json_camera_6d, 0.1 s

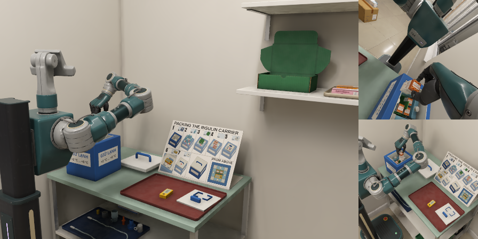R -401 6 1634, -11 96 28, -55 18 -82, 15, tips 15 26 124, 15 66 125, 6 45 64, -10 42 58, -21 41 52. Base. Camera 677, 2 -98 -22
{"arm": {"position": [-0.401, 0.006, 1.634], "rotation": [0.831, 0.238, -0.502, -0.545, 0.175, -0.820], "gripper": 0.015, "thumb": [0.015, 0.026, 0.124], "index": [0.015, 0.066, 0.125], "middle": [0.006, 0.045, 0.064], "ring": [-0.010, 0.042, 0.058], "little": [-0.021, 0.041, 0.052]}, "base": [0.000, 0.000, 0.000]}

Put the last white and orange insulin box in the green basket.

{"arm": {"position": [-0.431, 0.011, 1.662], "rotation": [0.854, 0.237, -0.464, -0.508, 0.185, -0.841], "gripper": 0.000, "thumb": [0.016, 0.032, 0.123], "index": [0.016, 0.058, 0.123], "middle": [0.006, 0.045, 0.064], "ring": [-0.010, 0.042, 0.057], "little": [-0.021, 0.040, 0.053]}, "base": [0.000, 0.000, 0.000]}
